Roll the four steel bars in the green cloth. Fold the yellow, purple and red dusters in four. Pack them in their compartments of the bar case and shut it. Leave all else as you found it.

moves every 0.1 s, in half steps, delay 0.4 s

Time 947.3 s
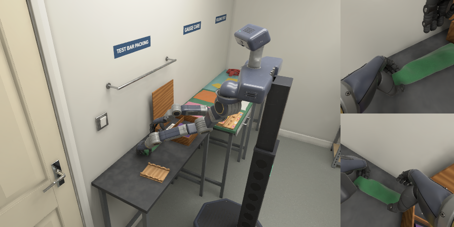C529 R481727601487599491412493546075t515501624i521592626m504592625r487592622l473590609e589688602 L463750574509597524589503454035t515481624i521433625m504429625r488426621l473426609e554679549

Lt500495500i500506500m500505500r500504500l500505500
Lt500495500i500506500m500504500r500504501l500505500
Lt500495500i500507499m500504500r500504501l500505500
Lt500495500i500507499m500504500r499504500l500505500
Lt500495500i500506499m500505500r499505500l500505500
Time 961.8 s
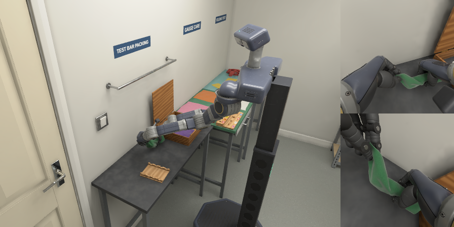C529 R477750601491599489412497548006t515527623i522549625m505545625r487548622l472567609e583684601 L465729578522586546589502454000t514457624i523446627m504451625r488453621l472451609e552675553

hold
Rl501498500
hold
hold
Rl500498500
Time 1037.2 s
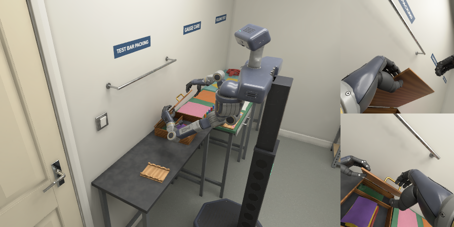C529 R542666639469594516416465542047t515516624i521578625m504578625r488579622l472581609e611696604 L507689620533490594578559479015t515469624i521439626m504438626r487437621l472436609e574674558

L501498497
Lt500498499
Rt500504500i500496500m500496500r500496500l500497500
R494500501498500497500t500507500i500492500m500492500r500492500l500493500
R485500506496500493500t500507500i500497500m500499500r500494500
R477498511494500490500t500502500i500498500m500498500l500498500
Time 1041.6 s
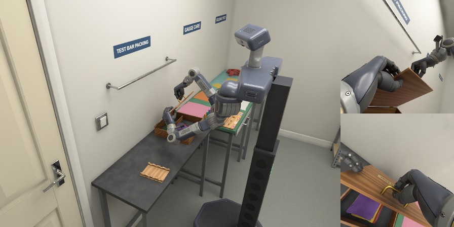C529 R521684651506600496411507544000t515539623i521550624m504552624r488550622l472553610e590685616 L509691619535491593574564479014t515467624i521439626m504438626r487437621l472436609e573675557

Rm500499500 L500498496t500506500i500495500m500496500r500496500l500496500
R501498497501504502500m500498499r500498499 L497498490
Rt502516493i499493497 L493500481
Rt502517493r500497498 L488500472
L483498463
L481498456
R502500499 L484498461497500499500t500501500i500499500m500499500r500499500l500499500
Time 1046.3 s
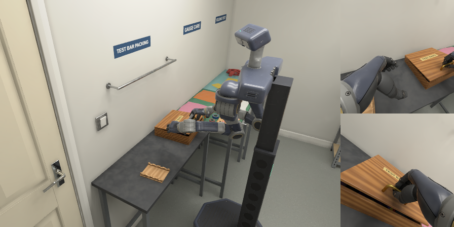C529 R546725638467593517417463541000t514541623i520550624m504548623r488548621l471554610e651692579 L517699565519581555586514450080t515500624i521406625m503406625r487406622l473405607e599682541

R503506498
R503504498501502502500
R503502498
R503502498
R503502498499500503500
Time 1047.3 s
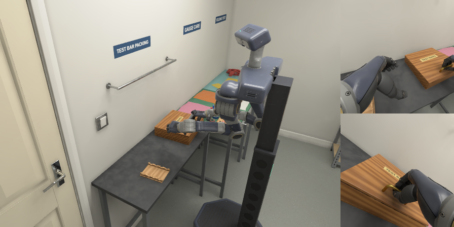C529 R547729638463591518418459541000t514541623i520550624m504548623r488548621l471554610e653691579 L517699565519581555586514450080t515500624i521406625m503406625r487406622l473405607e599682541

R503502498
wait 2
Rt501509497i499496498l501498499
Rt500499500i500499500m500499500r500501500l500501500
Rt500498500i500501500m500502500r500502500l500502500
Rt500497500i500503500m500503500r500503500l500502500
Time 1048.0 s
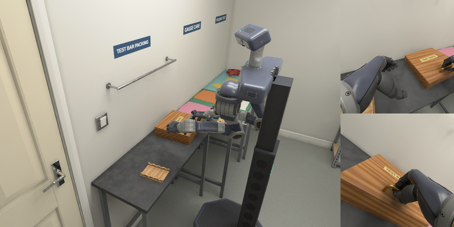C529 R547729638463591519419458540000t515541623i521550624m504548624r488548621l471555610e654690579 L517699565519581555586514450080t515500624i521406625m503406625r487406622l473405607e599682541

Rt500497500i500504500m500505500r500504500l500502500
Rt500495500i500508500m500510501r500510500l501507499
Ri500508500m500509501
Rt501497501i500506501m500507501r500508501l501506499
Rt501498501l500502500
Rm500502501
Rt500496501i500503500m500504501r500504500l500502500
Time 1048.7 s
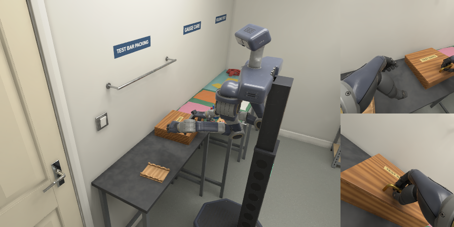C529 R547730638463591519419459541003t514536623i521555625m504554624r488553621l472560610e654690578 L517699565519581555586514450080t515500624i521406625m503406625r487406622l473405607e599682541

R501496497t500495500
Rt500494500i500503500
R502498499t500496500
Rt500499500
hold
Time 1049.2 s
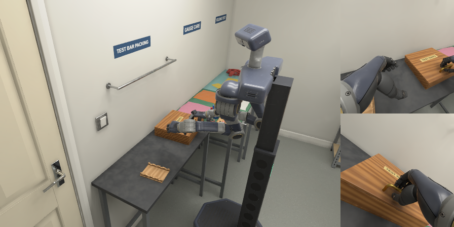C529 R547729638463591519419458541015t515532624i521562625m504563626r488563622l473566610e654690578 L517699565519581555586514450080t515500624i521406625m503406625r487406622l473405607e599682541

Rt500496501i500503500m500503500r500503500l500503500
R502498499
R502496499t500493500i500504500m500505500r500505500l500504500
Rr500503500
Rt500494500
hold
R501498497
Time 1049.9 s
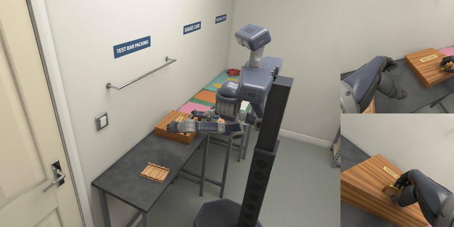C529 R547729638463591519419458541024t515528625i521566626m504566626r488567622l473569609e654690578 L517699565519581555586514450080t515500624i521406625m503406625r487406622l473405607e599682541

R501496497
R503492498t500496500i500502500m500501500r500501500l500502500
R505488497
R505482497t500499500i500504500m500503500r500503500l500504500
R506478494t500501500r500503500
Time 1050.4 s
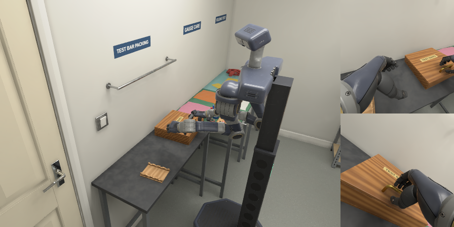C529 R547728638463591519419459541032t515523624i521569626m504570626r488570622l473571609e654690578 L517699565519581555586514450080t515500624i521406625m503406625r487406622l473405607e599682541

R508474493t500498500i500505500m500505500r500505500l500505500
R510470494t500498500
R510470494t500495500i500505500m500505500r500505500l500505500
R512470493499500498500r500504500
R512470493498500497500t500495500i500505500m500505500r500506500l499505500
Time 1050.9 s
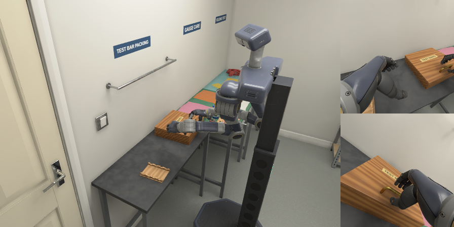C529 R548725637463591519419459541038t515520624i521573626m504573626r488573622l473575609e654690577 L517699565519581555586514450080t515500624i521406625m503406625r487406622l473405607e599682541

R512470493498500497500t500496500r500504500
R512470493498500497500t500494500i500506500m500506500r500505500l500504500
R513470495498500497500l500504500
R513472495498500497500t500494500i500505500m500506500r500506500l501503500
R514472496498500497500r500504500
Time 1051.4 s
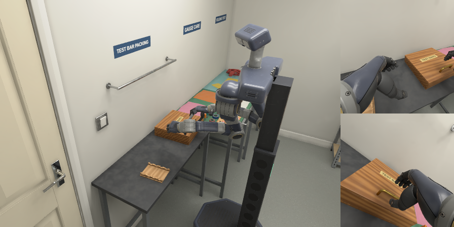C529 R551716636464592518418460542051t515514624i521580626m504580626r488581622l473583610e656689576 L517699565519581555586514450080t515500624i521406625m503406625r487406622l473405607e599682541

R516472495498500497500t500495500i500505500m500505500r500506500l500505499
R516472495498500497500
R517472497497500495500t500495500i500506500m500505500r500505500l499506498e490502494
R517472497e488504495
R516474495498500497500t500495500i499505500m500505500r500505500l500504498e495504499
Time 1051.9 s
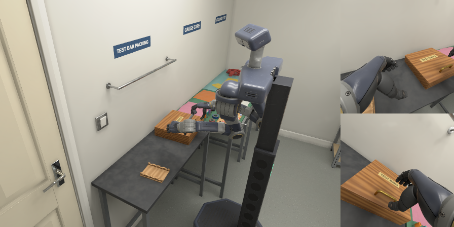C529 R554709635467593516417464542065t515506624i521587626m504587626r487588622l473588609e656689575 L517699565519581555586514450080t515500624i521406625m503406625r487406622l473405607e599682541

R516476495498500497500
R512478497498500497500t500496500i500503500m501504500r500503500l500503499
R511484498r500502500l500501500
R509490499l500501500
hold
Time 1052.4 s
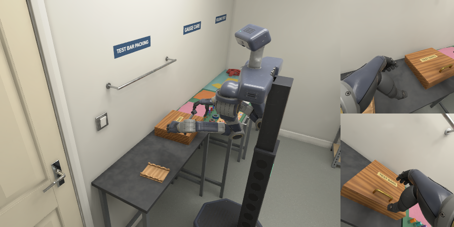C529 R559701634471595514416468543081t514499624i521595626m503595626r487596622l473596606e654689574 L517699565519581555586514450080t515500624i521406625m503406625r487406622l473405607e599682541

hold
hold
hold
hold
hold
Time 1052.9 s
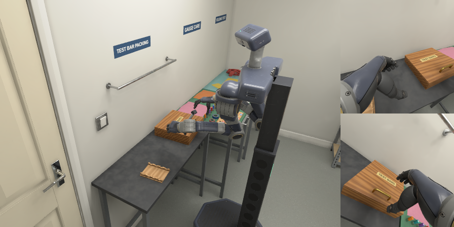C529 R561699634472595513415469543085t514497624i521597626m504597626r487597622l472598606e654689574 L517699565519581555586514450080t515500624i521406625m503406625r487406622l473405607e599682541

hold
hold
hold
hold
hold
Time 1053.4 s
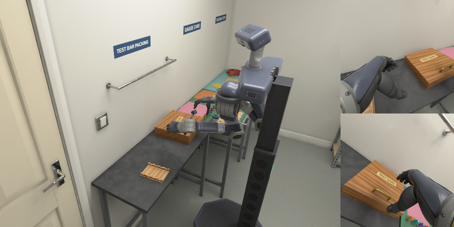C529 R561699634472595513415469543085t514497624i521597626m504597626r487597622l472598606e654689574 L517699565519581555586514450080t515500624i521406625m503406625r487406622l473405607e599682541

hold
hold
hold
hold
hold
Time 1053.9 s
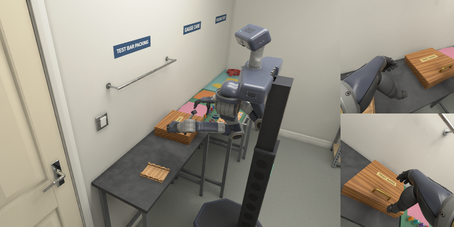C529 R561699634472595513415469543085t514497624i521597626m504597626r487597622l472598606e654689574 L517699565519581555586514450080t515500624i521406625m503406625r487406622l473405607e599682541

done
